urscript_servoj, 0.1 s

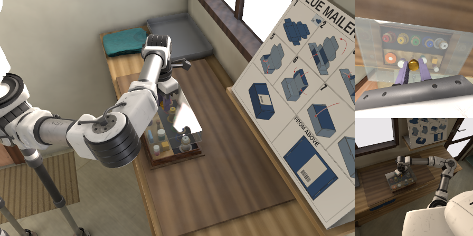R joints 32 106 -86 117 -74 86 46, 618 203 149, 1 1 -100, 62 -78 -1, 25. Torso joints 603. Base. Camera 700 -580 877, -3 70 -71, 100 2 -3
servoj([0.5658, 1.8557, -1.4979, 2.0425, -1.2882, 1.4923, 0.8031])
rq_move(197)
set_torso([0.603])
set_base([0.000, 0.000, 0.0000])

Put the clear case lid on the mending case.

servoj([0.5681, 1.8354, -1.5324, 2.0591, -1.3245, 1.4645, 0.8130])
rq_move(220)
set_base([0.000, 0.000, -0.0001])
